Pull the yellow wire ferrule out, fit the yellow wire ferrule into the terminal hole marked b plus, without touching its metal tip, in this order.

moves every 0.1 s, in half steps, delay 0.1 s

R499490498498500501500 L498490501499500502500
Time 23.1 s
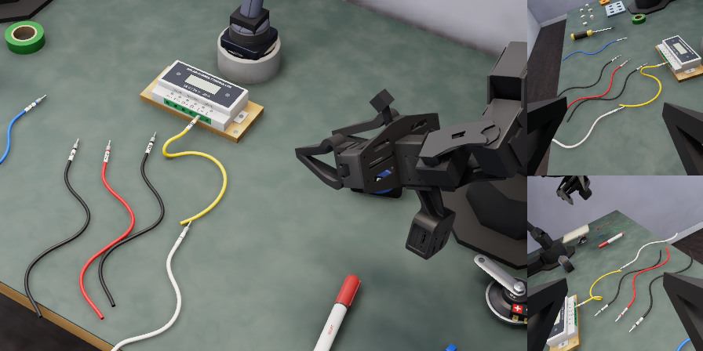C549 R411677481574528439433528431066 L520677415424551541559526576066

L493498512491506506500
L485508535478516510500
L475522561469524515500
R499488498496500499500 L466532582465528516500
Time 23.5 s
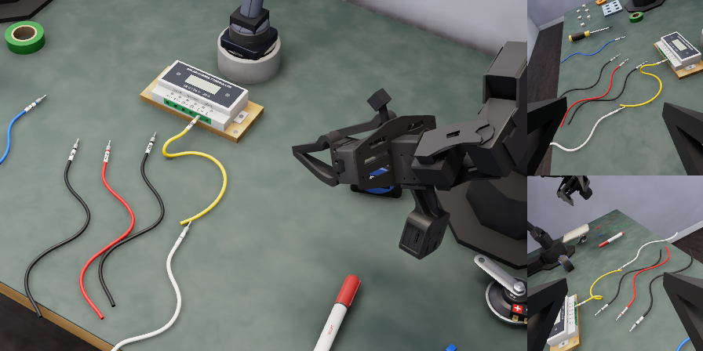C549 R411678481574528440433528431066 L518679417425552541562532572066

L460542591465530516500
L455554593468530513500
L455558593468530513500
L456560591468528513492
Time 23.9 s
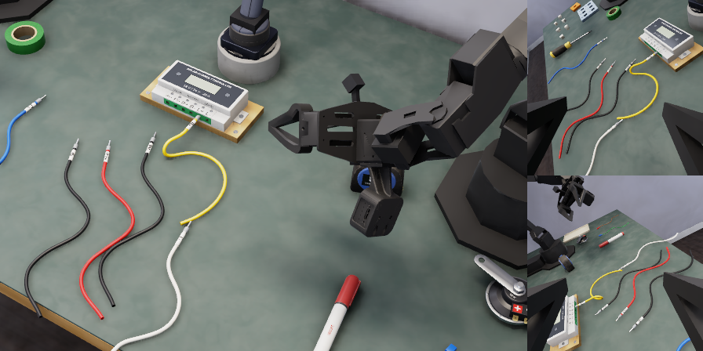C549 R411677481575528440433528431066 L511688433430556544571551549066

L458562590468528511500
L457562588466528511488
L453560587466528513500
L449554586465530516491
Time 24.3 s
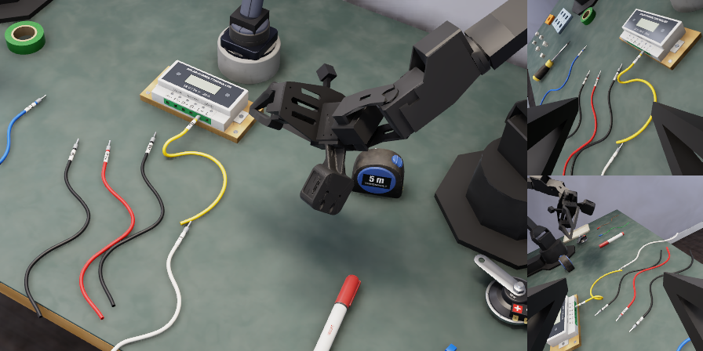C549 R411677481575528440433528431066 L505697446433560545574561528051

L446554585467528515500
L446558585467528515492
L446562583467528515500
L443562580465528516492
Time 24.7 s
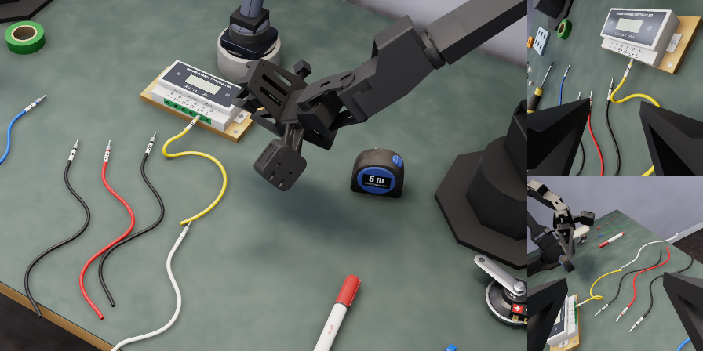C549 R411677481575528440433528431066 L497710461437564544571571499034

L444558571465528516500
L446554560467528515492
L452544546471524514500
R499490496 L459534532476520511500
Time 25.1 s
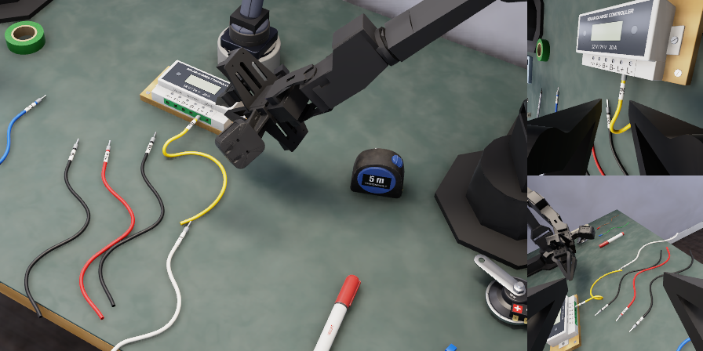C549 R411677481575528440433528431066 L490721472440568542563572473019

L470520518484512509500
L478506510
hold
hold
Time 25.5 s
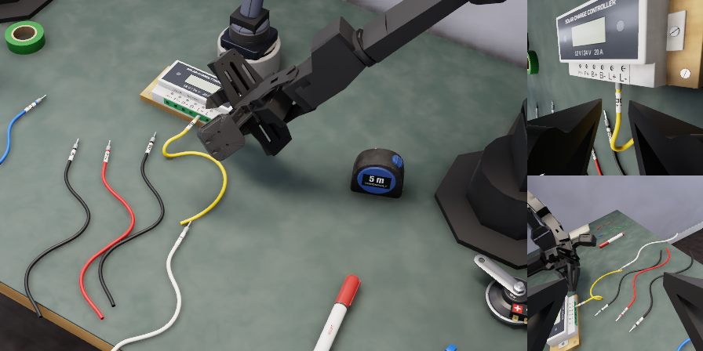C549 R411677481575528440433527431066 L488725474441570540560571464019

hold
L486488504
L480498503499498504500
L472508505499496502500
L467518507499494502500
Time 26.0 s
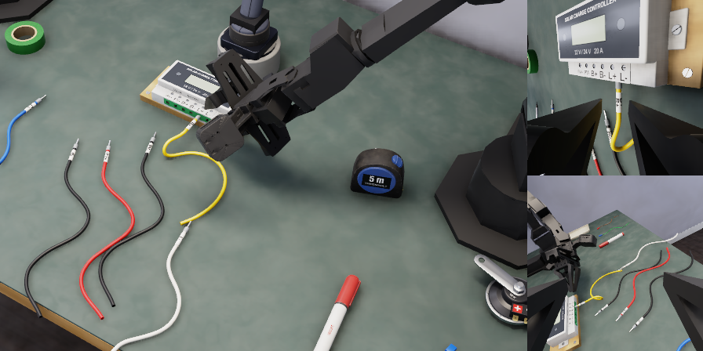C549 R411677481575528440433527431066 L487726474441570539560571464019

L465520509499492502500
L466518511499492502500
L468516513500492500500
L472512512500492500500
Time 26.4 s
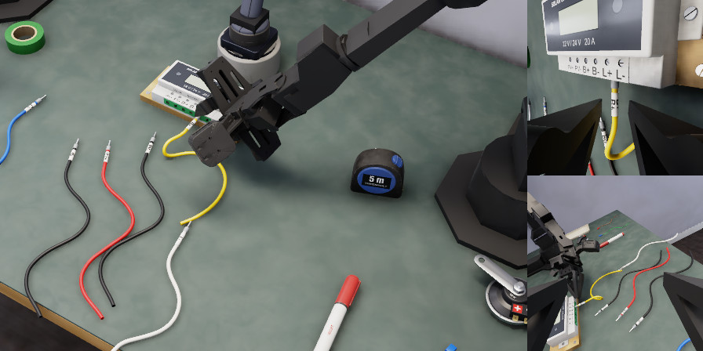C549 R411677481575528440433527431066 L483730475440571537562570465019

L476508511501492502500
L479502508501492502500
L483496507
hold
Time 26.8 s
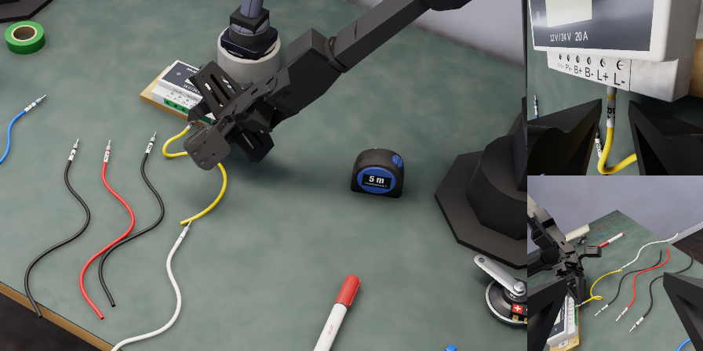C549 R411677481575528440433527431066 L481734476440572534565569468019

hold
L486486504499498504500
L486486504499498504482
hold
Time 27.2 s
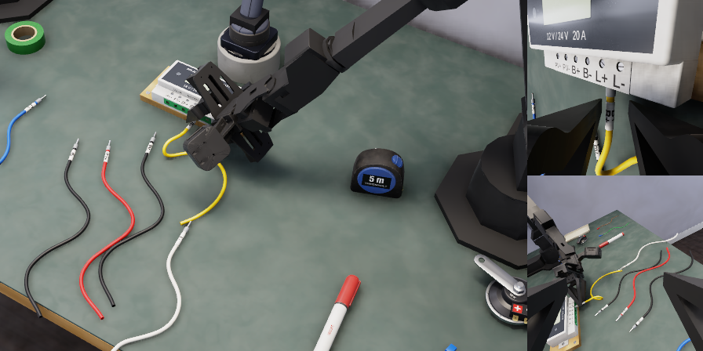C549 R411677481575528440433527431066 L481735476440573532566568468016

hold
hold
hold
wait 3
L488488495501500504500
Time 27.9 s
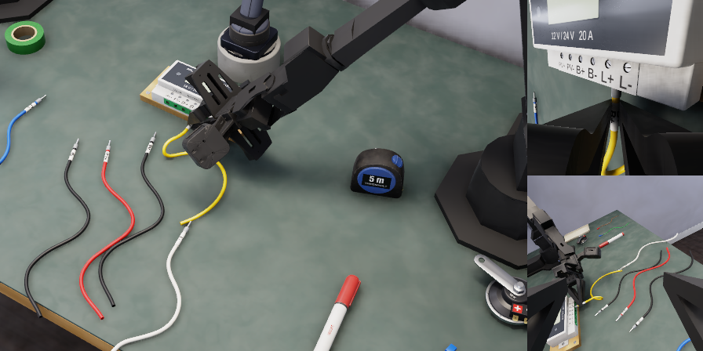C549 R411677481575528440433527431066 L480734477440573532566568469004

L486488487501498504500
L484488479501496504500
L481488474
L480488472
L477488469
L478488471
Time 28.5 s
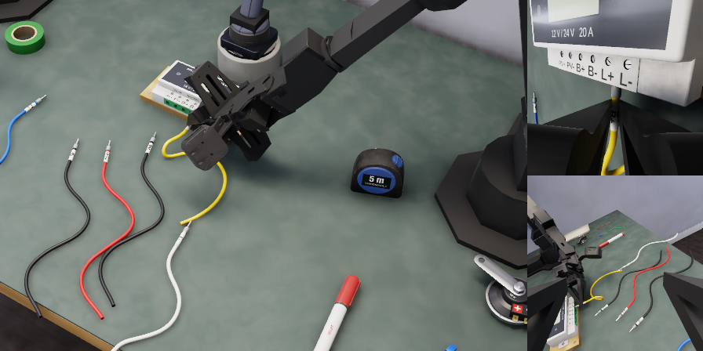C549 R411677481575528440433527431066 L480734476439572533566569469004

L478488471
hold
hold
hold
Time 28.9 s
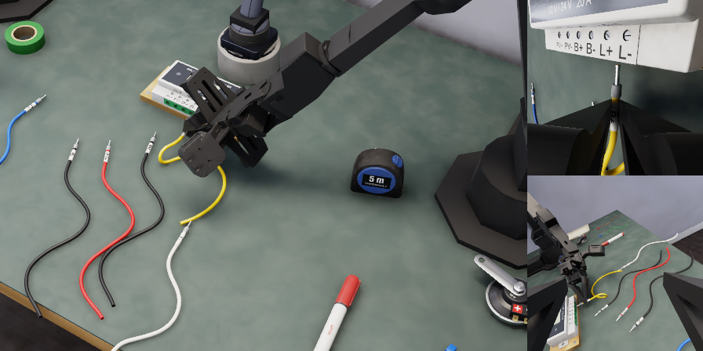C549 R411677481575528440433527431066 L479734473439572532566569470004

hold
L485468504500500508500
L481452507501502510500
L473452514500502508500
L465456518
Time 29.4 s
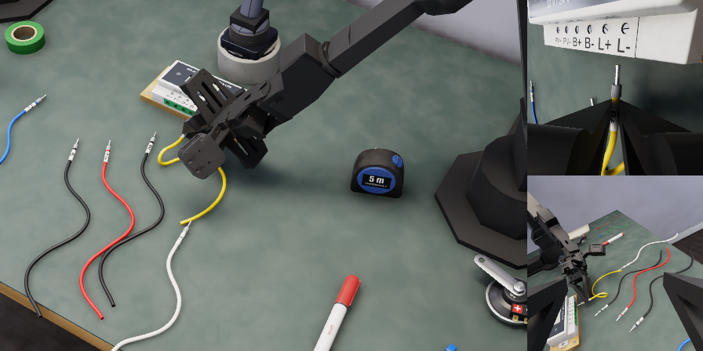C549 R411677481575528440433527431066 L479734472439573531566569470004

L456464522498502509500
L454474523
L460492519498502507500
L469504515
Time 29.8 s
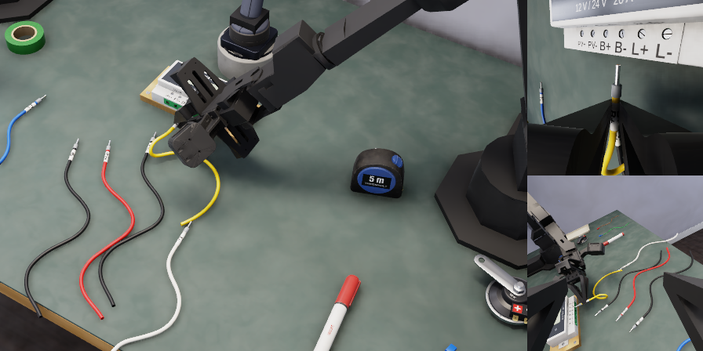C549 R411677481575528440433527431066 L474731475438572531565570471004

L484510509497502505500
L495508505499500502500
L495492505
L495478505501498504500
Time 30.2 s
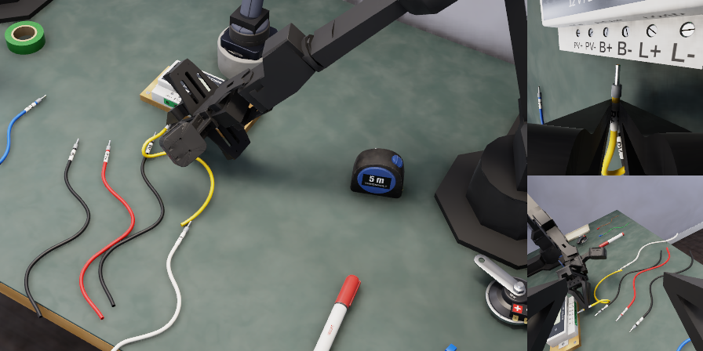C549 R411677481575528440433527431066 L472734476438572531564570468004

L495476505502500506500
hold
L493474504
hold
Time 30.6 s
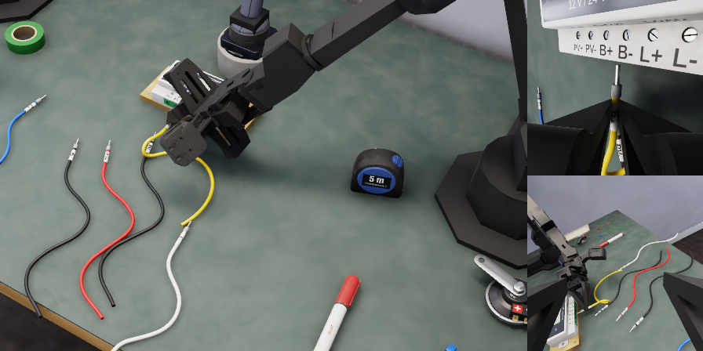C549 R411677481575528440433527431066 L472734477437572531564570468004

hold
L495476505
hold
L496476507
hold
L496476507
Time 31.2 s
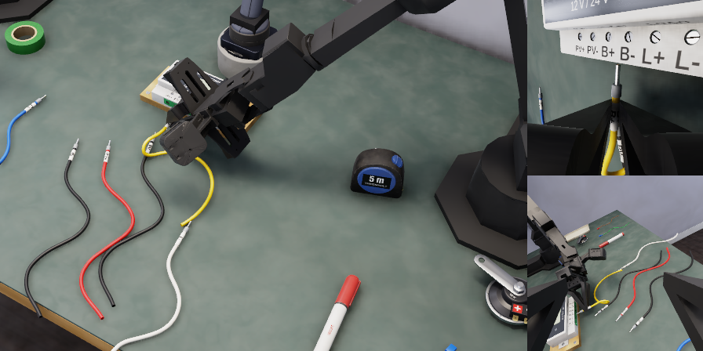C549 R411677481575528440433527431066 L472734477438572531564570469004

hold
L498474507
L498474507
L498474509
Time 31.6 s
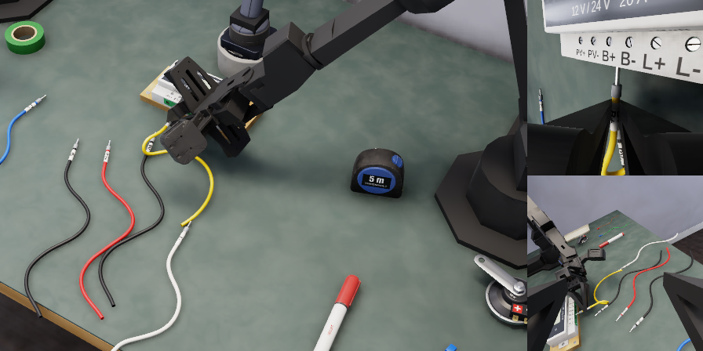C549 R411677481575528440433527431066 L472734478438572531564570469004

L499474511500502506500
L499474511
L499474513
L500474515
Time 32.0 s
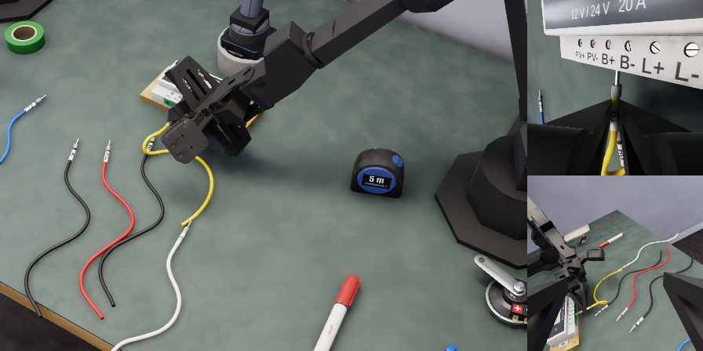C549 R411677481575528440433527431066 L473734478437572531564570469004

L500474515502504506500
hold
hold
hold
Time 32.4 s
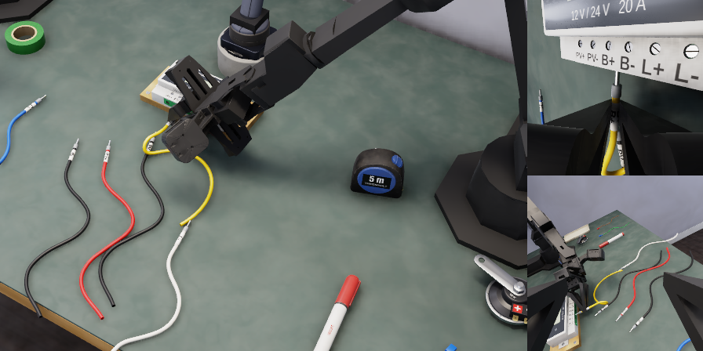C549 R411677481575528440433527431066 L473734478438572531564570468004

L502474516
L503476520
L508476529502506506500
L512478536
L513478542501508504500
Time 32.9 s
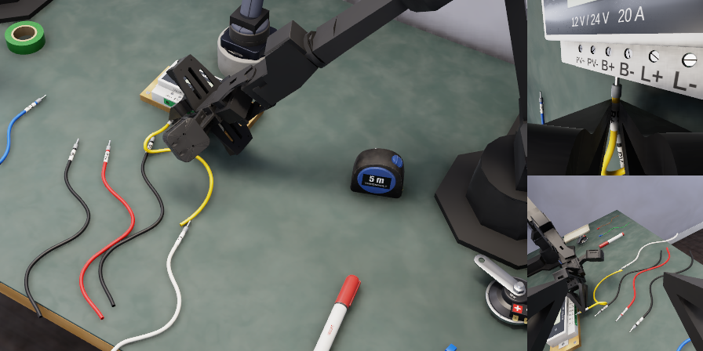C549 R411677481575528440433527431066 L473734479438572531564570468004

L514478546501510504500
L514478546
L511476542
L510476539
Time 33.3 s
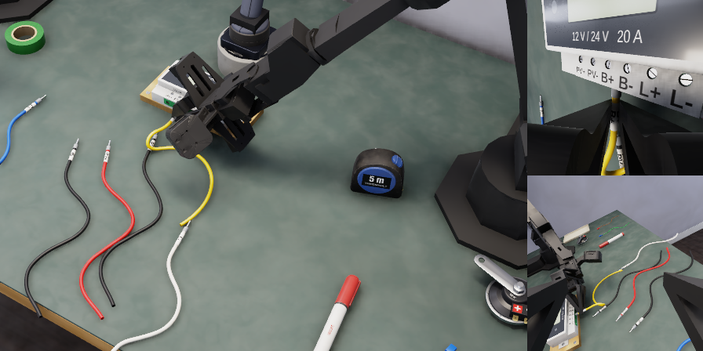C549 R411677481575528440433527431066 L474734480438572531565570469004

L509476535
L504476522500506506500
L498476507500504506500
L496474499498502507500
L494476491500500506500
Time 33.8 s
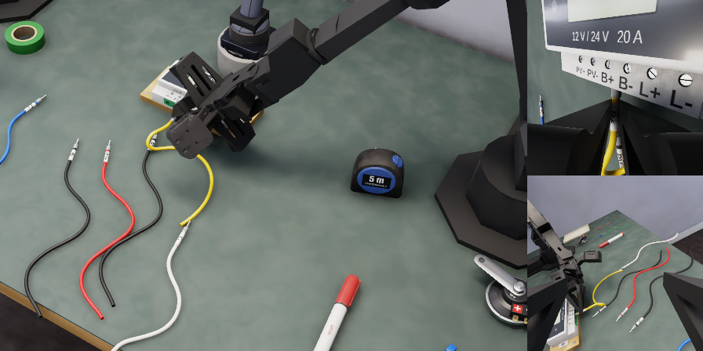C549 R411677481575528440433527431066 L474734480438572531565570469004

hold
L492476492498500507500
hold
hold
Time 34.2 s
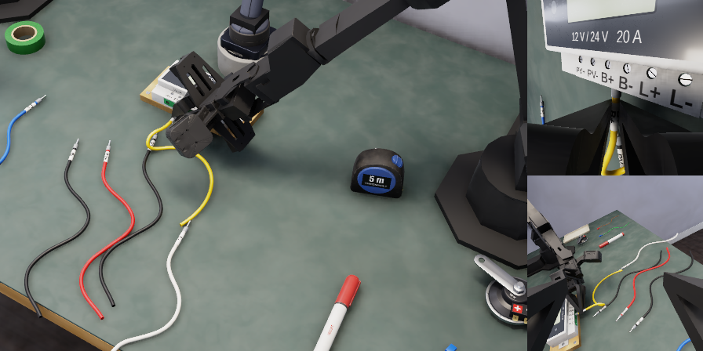C549 R411677481575528440433527431066 L474734480438572531564570468004

L493478496
L492482500501500504514
hold
hold
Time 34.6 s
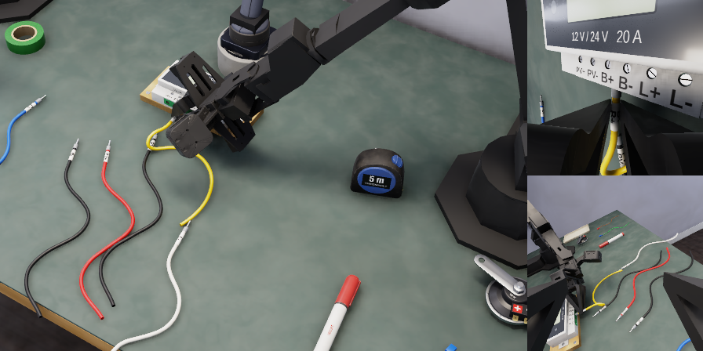C549 R411677481575528440433527431066 L474734480438572531564570468011

hold
L494478500502502506500
L501466496
L511450487502500508507
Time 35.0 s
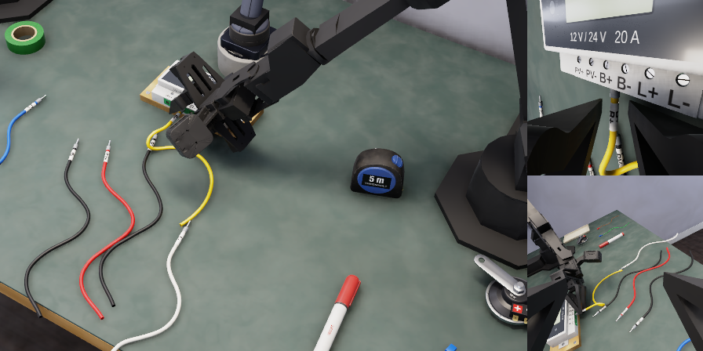C549 R411677481575528440433527431066 L474734480438572531564570468018

L524422475
L534396464503500512509
L538382457
L537378453501504512508
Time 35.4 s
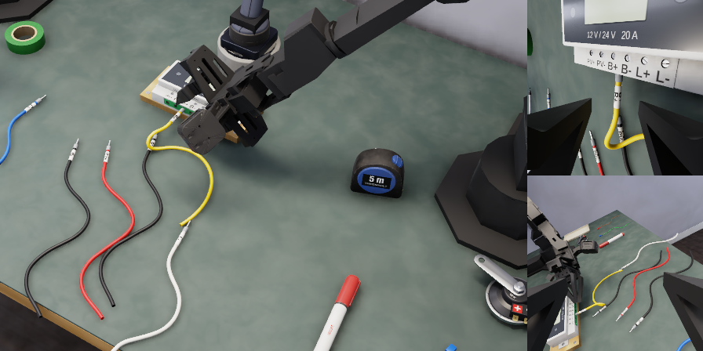C549 R411677481575528440433527431066 L479725476437571532564571470033

L532392456
L524412465
L515440477
L508460490
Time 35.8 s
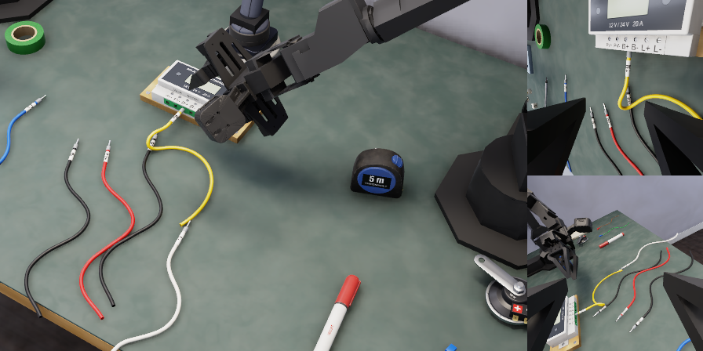C549 R411677481575528440433527431066 L483712470435569533562572471041

hold
hold
hold
hold
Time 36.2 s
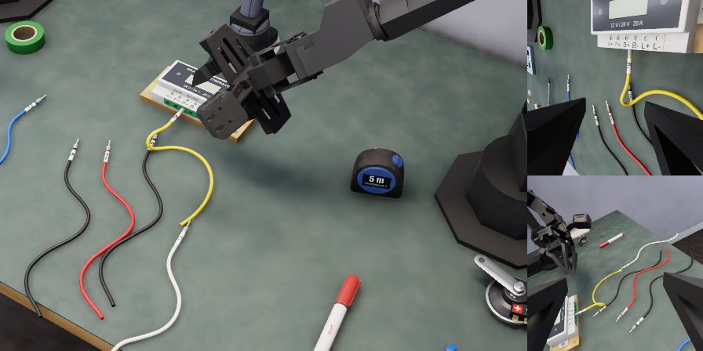C549 R411677481575528440433527431066 L484710469436569532562572469041

hold
hold
hold
hold
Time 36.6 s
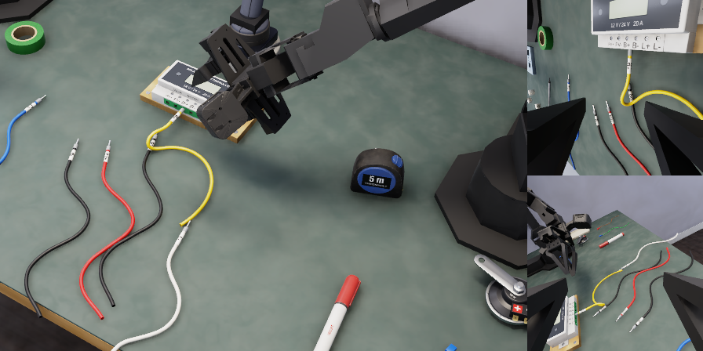C549 R411677481575528440433527431066 L484710469436569532562572469041

hold
hold
hold
hold
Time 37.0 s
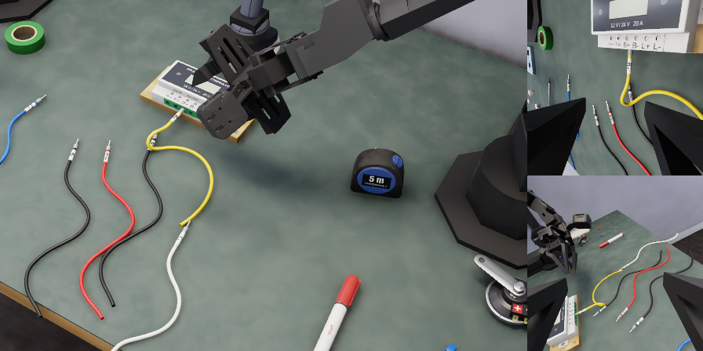C549 R411677481575528440433527431066 L484710469436569533562572469041

done
